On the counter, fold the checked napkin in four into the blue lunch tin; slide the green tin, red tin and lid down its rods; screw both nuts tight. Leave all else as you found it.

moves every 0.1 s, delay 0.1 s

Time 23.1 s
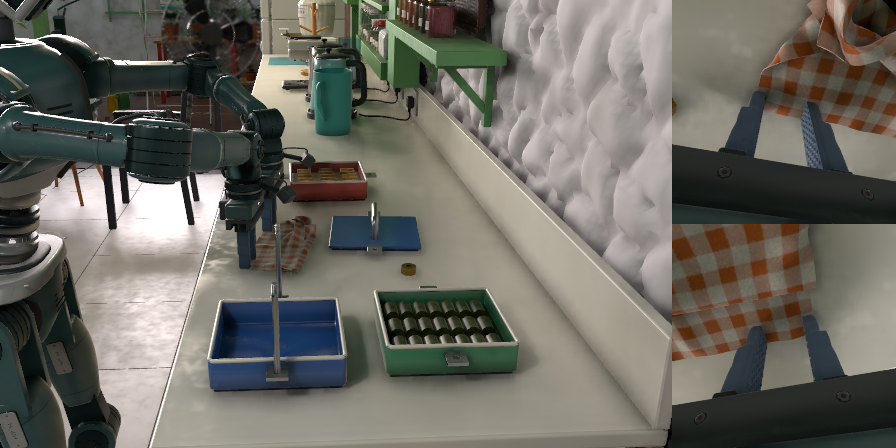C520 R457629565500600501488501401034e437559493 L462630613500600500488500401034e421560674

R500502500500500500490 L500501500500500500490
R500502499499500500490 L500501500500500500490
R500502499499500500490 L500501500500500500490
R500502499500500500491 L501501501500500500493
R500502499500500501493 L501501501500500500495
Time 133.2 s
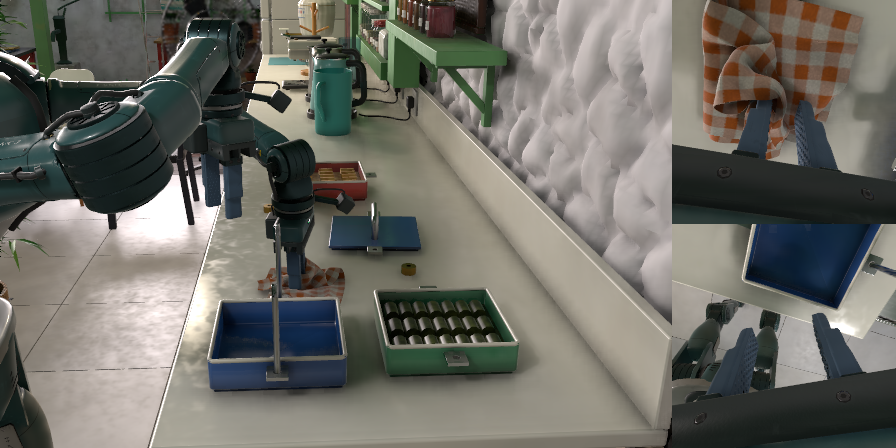C520 R459576483500600500557500418050e448539411 L481626533501600510485510402026e429556579

hold
hold
hold
L500494499
L500484498
L500476498500499500530
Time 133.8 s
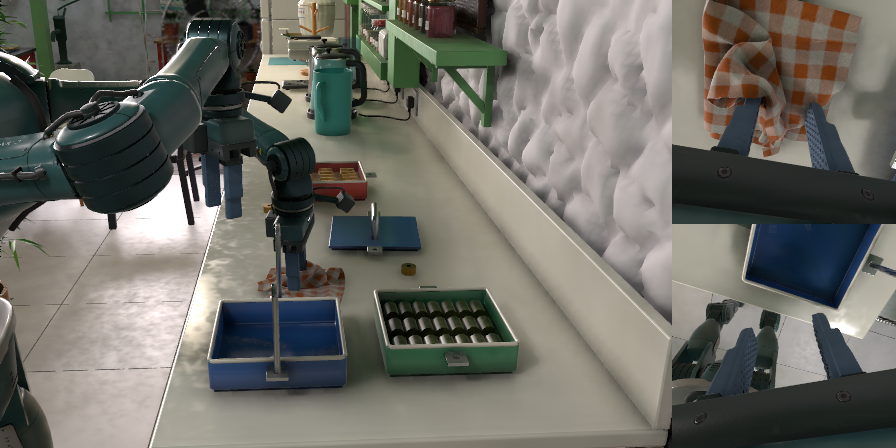C520 R459576483500600500557500418050e448539411 L481624532501600510485510402040e429556579

L498475501499499500500
L495476507497498500500
L491480514496496501500
L488482520495494501500
L486484523494494501500
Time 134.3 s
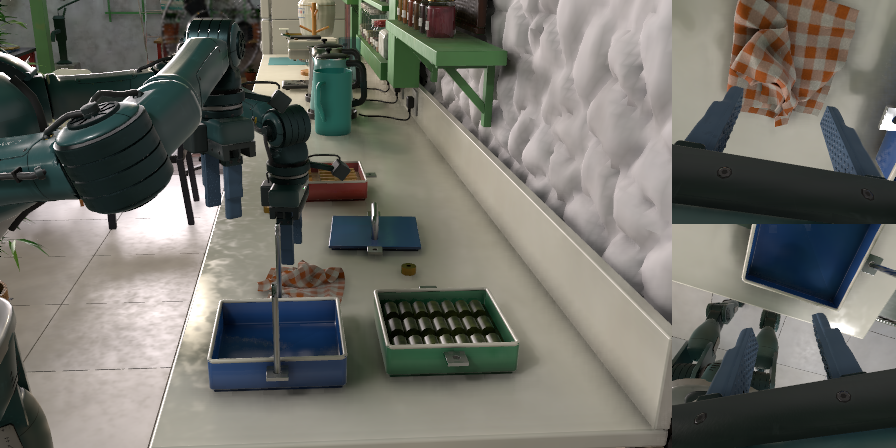C520 R459576483500600500557500418050e448539411 L478612536500600506489506401070e427550585

L488487520495495501500
L494494510
hold
hold
L500500500500500500500
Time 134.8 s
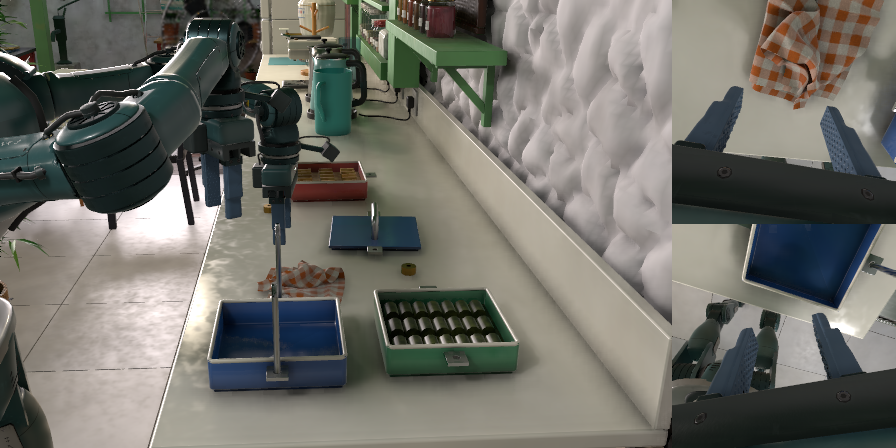C520 R459576483500600500557500418050e448539411 L475608542500600500495500400070e422548595

hold
hold
L506510513500494500460
L512520526500489500460
L513525530500487500460
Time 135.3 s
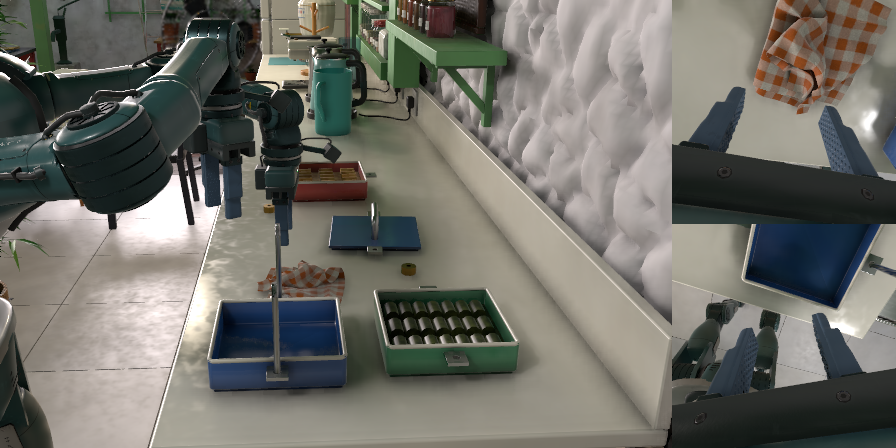C520 R459576483500600500557500418050e448539411 L476610546499600500500500400063e422549595

L511523525500489500460
L507523516500493500460
L504522509500496500460
L502520501
L502516495500499499500
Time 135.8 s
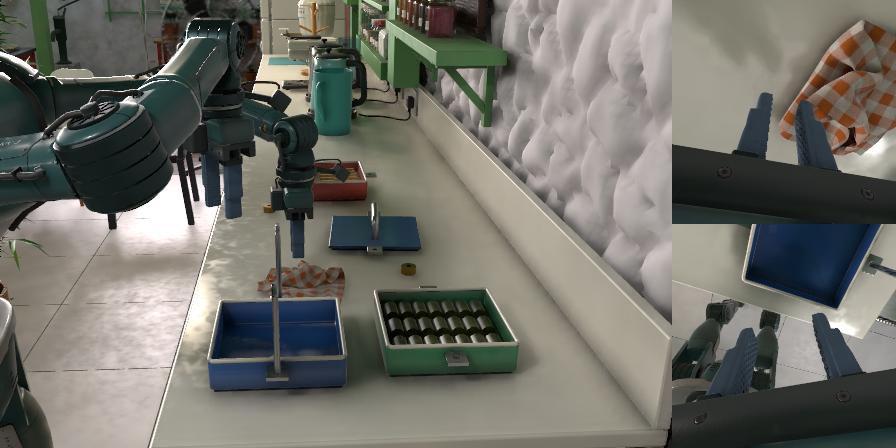C520 R459576483500600500557500418050e448539411 L480622555499600500515500401018e420555598

L503509487500499499500
L505504483500498500500
L506501481500498500500
L505500480500498500500
L505500479
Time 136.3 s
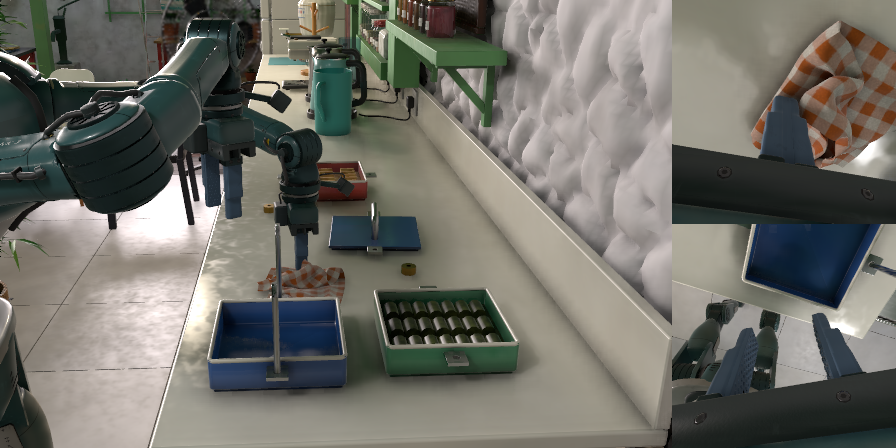C520 R459576483500600500557500418050e448539411 L482626548499600500518500402000e423558593

L506500479500499500500
L507500480
L507499480500499500500
L507500480
L507500480500499499500
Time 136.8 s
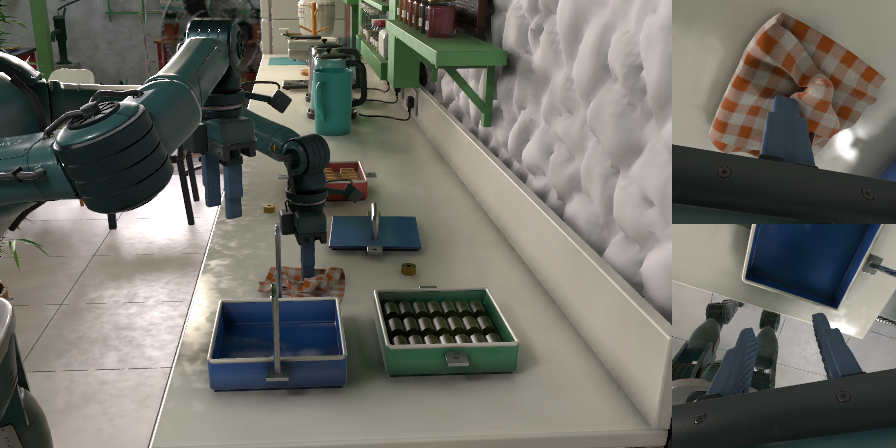C520 R459576483500600500557500418050e448539411 L486626537499600500520500402000e427559583

L507500480
L507499481
L507498482
L507494484
L505485490
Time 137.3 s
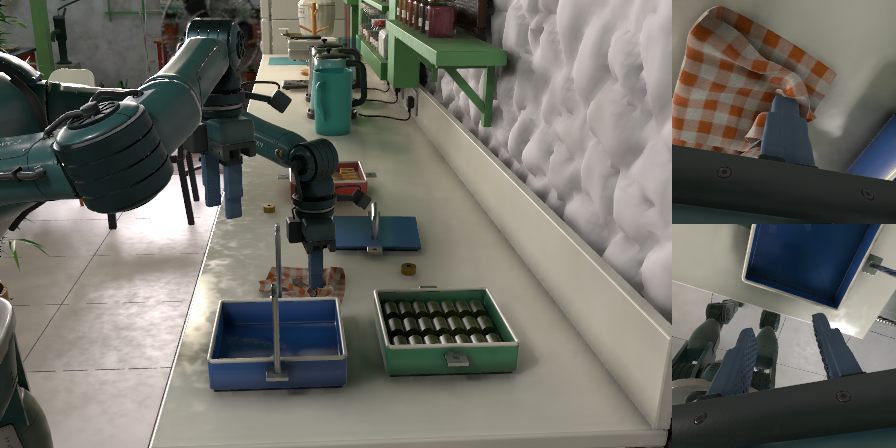C520 R459576483500600500557500418050e448539411 L489626527499600500520500402000e430560572

L502476497
L498468507
L493465517
L487463529e491476534
L481463538e486475542
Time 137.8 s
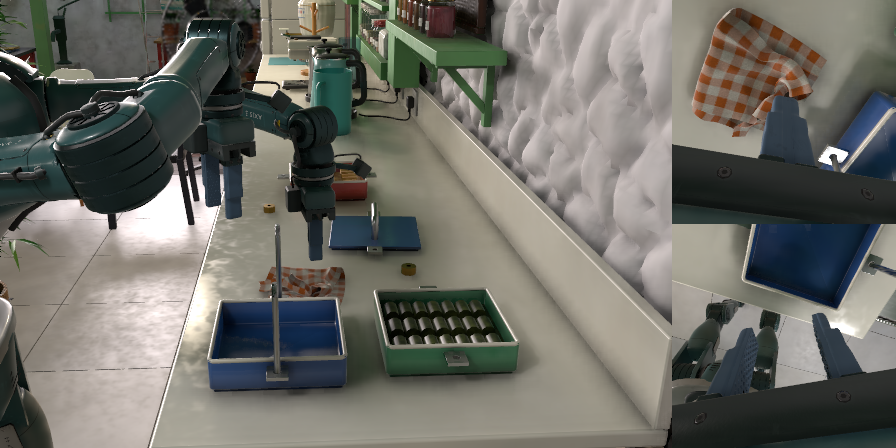C520 R459576483500600500557500418050e448539411 L488611530500600500520500402000e430553574

L478462544500500501500
R500499503500501500500 L477463545
R504499519500507500500 L475468548
R508498536500513500500e512489533 L474474550
R510499546500516500500 L474478551500501501500
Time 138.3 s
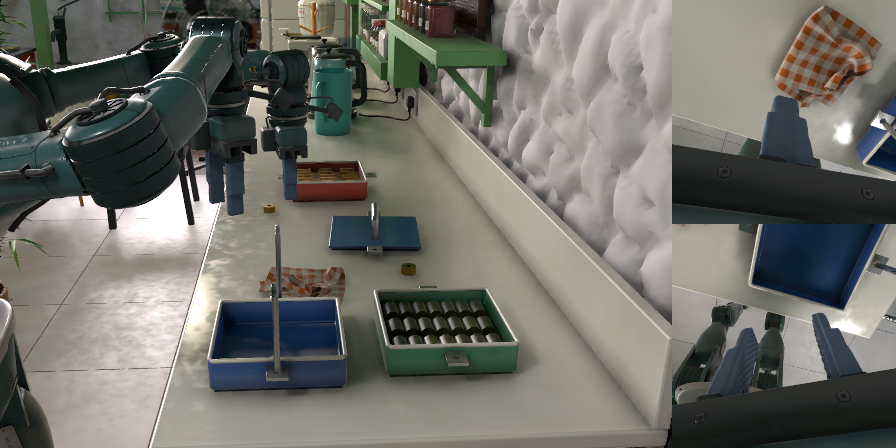C520 R460576488500600501551501414050e449539413 L476592553500600500520500402000e419542597

R511500547500516500500 L474479550500502501540
R511504546500516500500 L476482545500505501540
R513508547500516499500 L479485541500508501540
R515513548500516499500 L482489536500512501540
R516517548500516499500 L485493532500515501540
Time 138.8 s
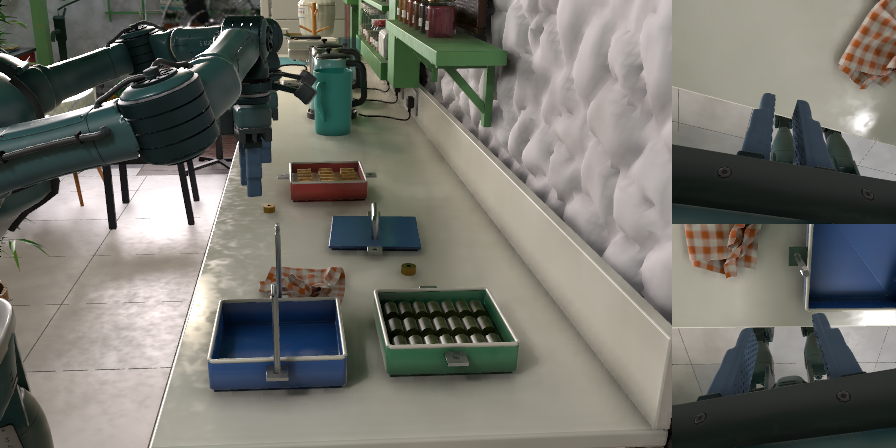C520 R467578513500600500524500403050e455535437 L464583577500600500511500401022e403539615

R516521547501516500500 L487496527500516500534
R516523544501515499500 L488496524500516500500
R515527539501513498500 L490497519501513500500e487499508
R514531533500510498500 L493498514501510500500e489498506
R512535525500508498500 L496499509500506500500
